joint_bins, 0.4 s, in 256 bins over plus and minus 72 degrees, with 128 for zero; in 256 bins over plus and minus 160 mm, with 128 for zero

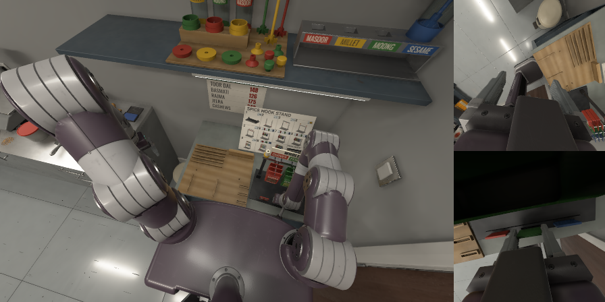R joints 3 80 11 121 0 -47 2, 317 -204 70, 25 -1 -97, -8 -100 -1, 49. L joints 50 6 23 118 0 33 -1, 254 421 392, 0 1 -100, 76 -65 0, 94. Torso joints 969. Base. Camera 10 15 981, 52 13 -85, 24 -97 0

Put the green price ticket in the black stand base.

129 130 128 126 128 128 126 109 128 128 128 128 128 128 128 255 128 128 128 128
